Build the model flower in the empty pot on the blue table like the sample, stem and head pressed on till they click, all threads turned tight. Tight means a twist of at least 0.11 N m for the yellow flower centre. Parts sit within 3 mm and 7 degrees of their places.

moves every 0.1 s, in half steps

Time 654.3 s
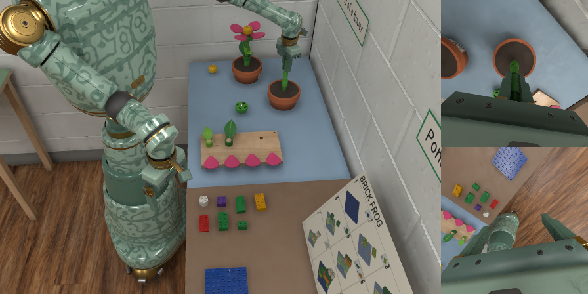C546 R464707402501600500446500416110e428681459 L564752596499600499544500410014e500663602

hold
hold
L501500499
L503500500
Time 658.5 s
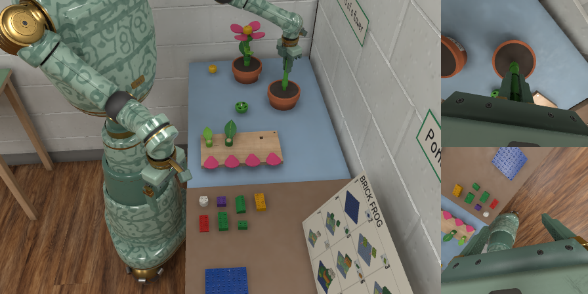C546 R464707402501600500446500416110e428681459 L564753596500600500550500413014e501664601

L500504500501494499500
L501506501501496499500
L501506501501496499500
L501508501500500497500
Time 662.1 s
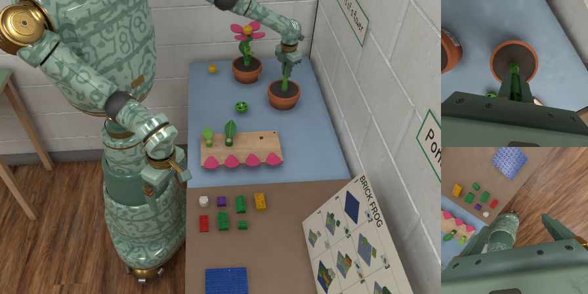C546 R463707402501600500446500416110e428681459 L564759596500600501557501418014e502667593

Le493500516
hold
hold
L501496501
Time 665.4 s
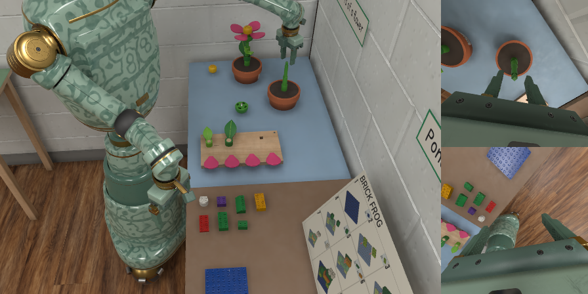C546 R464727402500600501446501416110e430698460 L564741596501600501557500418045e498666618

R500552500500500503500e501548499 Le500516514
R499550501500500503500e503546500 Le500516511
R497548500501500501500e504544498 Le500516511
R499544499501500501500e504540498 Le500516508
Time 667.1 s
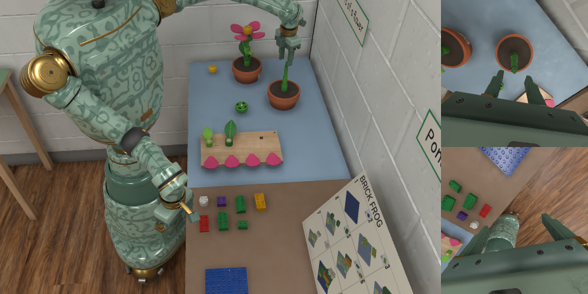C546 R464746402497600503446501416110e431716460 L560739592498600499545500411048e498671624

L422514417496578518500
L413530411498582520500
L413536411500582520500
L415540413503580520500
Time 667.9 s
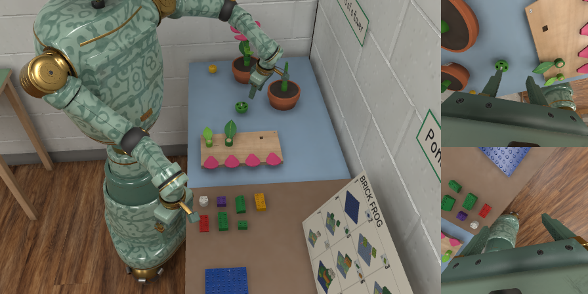C546 R464746402497600503446500416110e431716460 L529752559478596516442501419051e503689609

L426548421514576511500
L428550422516576510500
L430552422517576508500
L433556422517576505500
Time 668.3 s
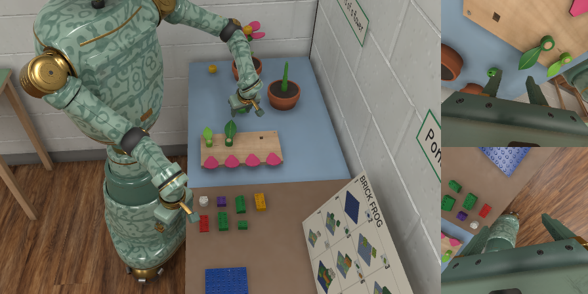C546 R464746402497600503446500416110e431716459 L511764540488591539405501469051e506702589

L439558428517572502500e489548396
L455558446511556500500
L471554467507536498500
L486534486503516500500
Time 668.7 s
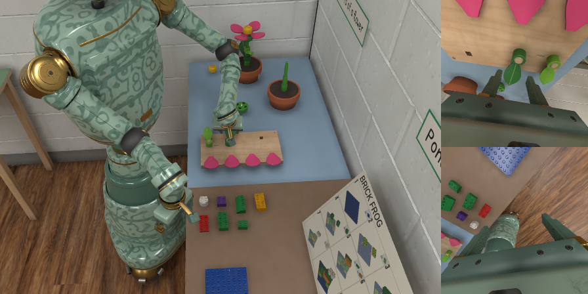C546 R464746402497600503446501416110e431716460 L502776528505587549401501510051e502712572

L496512496
L500500500500500500500
L499500501
hold
L500502500
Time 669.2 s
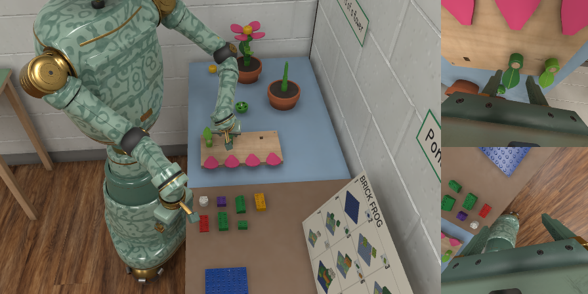C546 R464746402497600503446501416110e431716460 L501778528507586550401500512051e501713570

L501516499
L501534499499502499500
L501542499
L500540500
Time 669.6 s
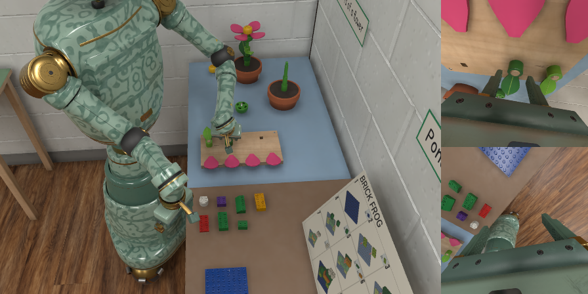C546 R464746402497600503446501416110e431716460 L501784528507586550401501513051e498716570

L500528500
L500518500
hold
hold
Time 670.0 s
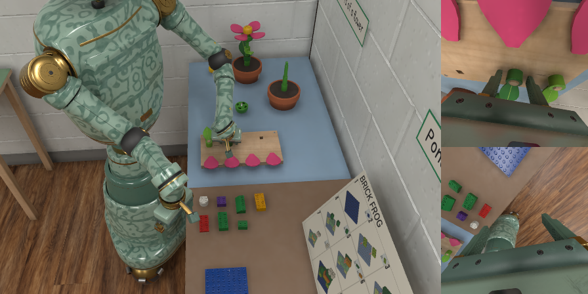C546 R464746402497600503446501416110e431716460 L501788528507587550401501513051e496718569

hold
L499500501500500500460
L499500501500500500460
L500500500500500500464
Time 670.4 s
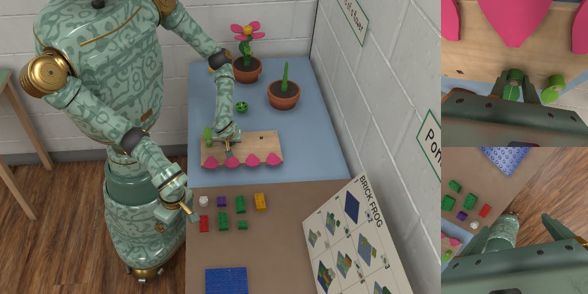C546 R464746402497600503446501416110e431716460 L502788528507587550401501513031e496718569

hold
hold
hold
L500476500
L499450501
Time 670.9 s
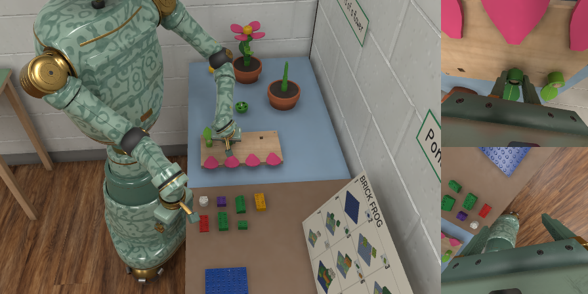C546 R464746402497600503446501416110e431716460 L502785528507587549401501513031e496717569

L503434506
L512428514501498501500
L532426536501496501500e550438534
L548428557501494501500
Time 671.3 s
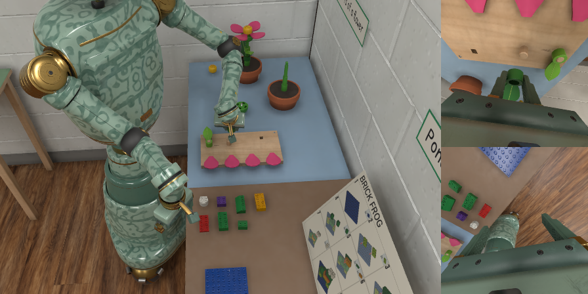C546 R464746402497600503446501416110e431716459 L506771532507587549401501512031e505708574

L560432571501494501500
L564436575501494501500
L565442576501494501500
L567444578501494501500
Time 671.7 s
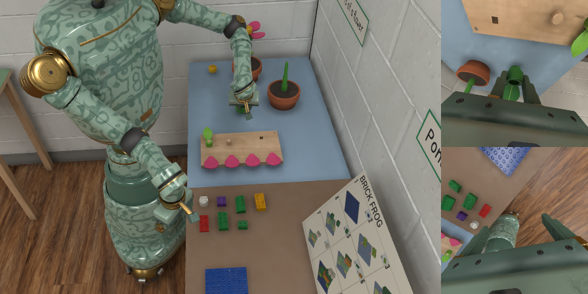C546 R464746402497600503446501416110e431716459 L519758548504587550400500508031e510695589

L567446578501494501500e498458562
L567448575503494500500
L567448578501494499500
L568448579500494500500
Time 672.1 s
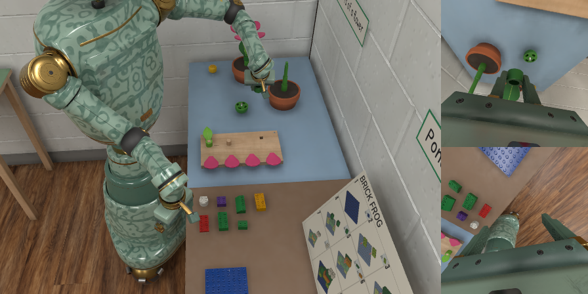C546 R464746402497600503446501416110e431716459 L534747564501586550400500503031e509686602

L568450579500494500500
L568454576
L570454578503496500500
L568456579503494500500
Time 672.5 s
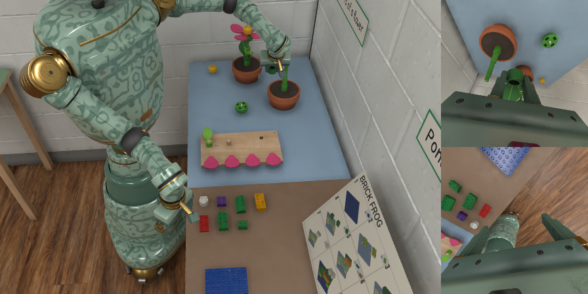C546 R464746402497600503446501416110e431716459 L548737580499586551400498500031e507679609

L570460581500494500500
L568468579500494500500
L557494565501496499500
L541516544501498499500
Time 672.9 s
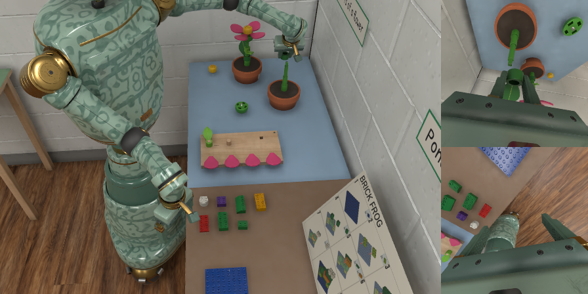C546 R464746402497600503446501416110e431716459 L560733594496586550400498496031e507677611

L520518522
hold
hold
hold
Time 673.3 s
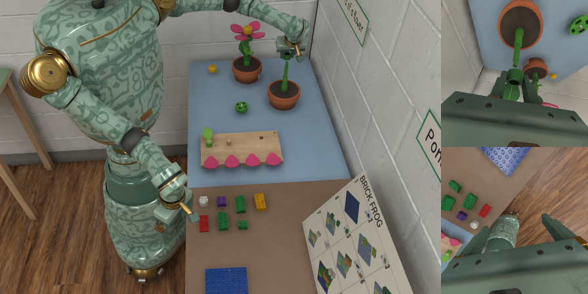C546 R464746402497600503446501416110e431716459 L563735597496586551400498496031e507678611

hold
hold
hold
L499500499
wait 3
L501502499500498500500
L503508500
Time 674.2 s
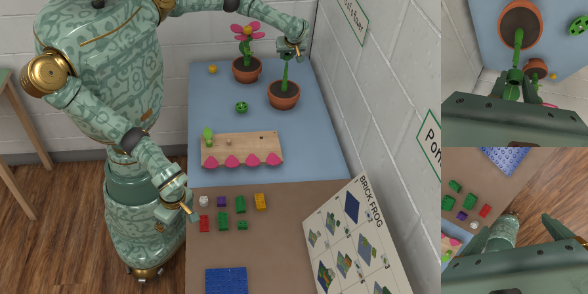C546 R464746402497600503446501416110e431716459 L563735597496586551400498496031e507678610

L503514500
L501518501
L500524500e497518494
L499530499
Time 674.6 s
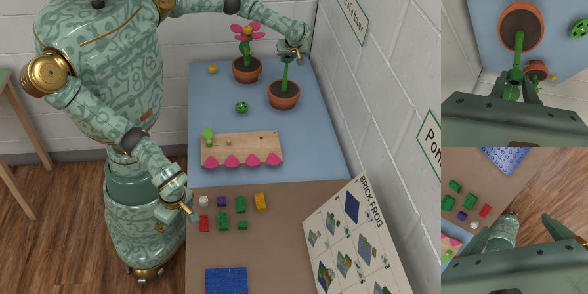C546 R464746402497600503446501416110e431716459 L564740597496586551400498495031e507681609

L499544499
L500556500
L500552500
L500540500
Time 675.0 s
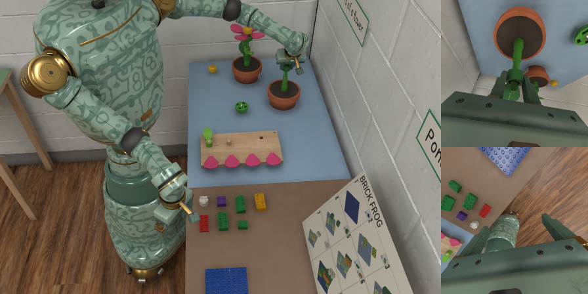C546 R464746402497600503446501416110e431716459 L564750597495586551400498495031e507686606

L500532500
L497530500
L499518499
L500506500
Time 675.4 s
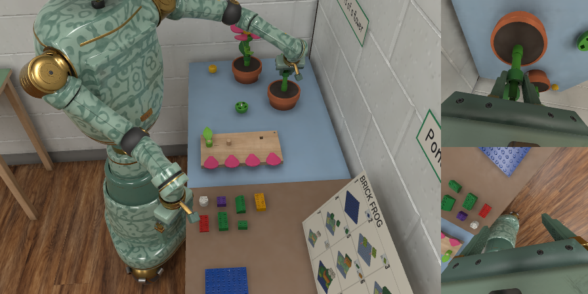C546 R464746402497600503446501416110e431716459 L564756596496586551400498495031e507688604

L500498500501500499500
L499498501
hold
hold
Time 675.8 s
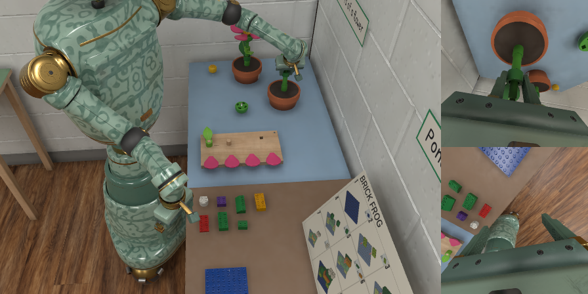C546 R464746402497600503446501416110e431716459 L564756597496586551400499495031e507688604

L499500499
L497502500
L497506500
L499510501
L500512500
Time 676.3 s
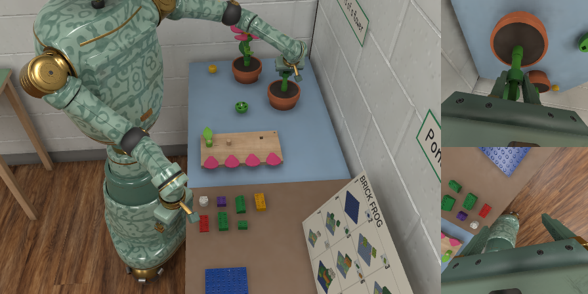C546 R464746402497600503446501416110e431716459 L563757597496586551400499495031e507689604

L500512500
hold
L499502499
hold
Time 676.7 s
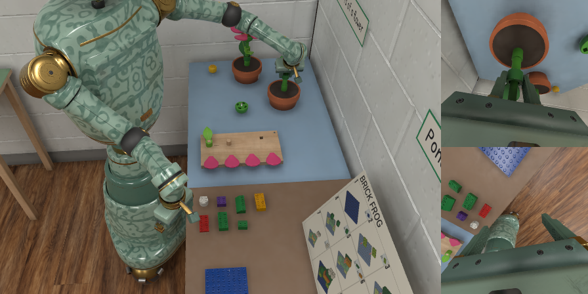C546 R464746402497600503446501416110e431716459 L564759597496586551400499495031e507690603

hold
L500514500
L500530500
L500538500
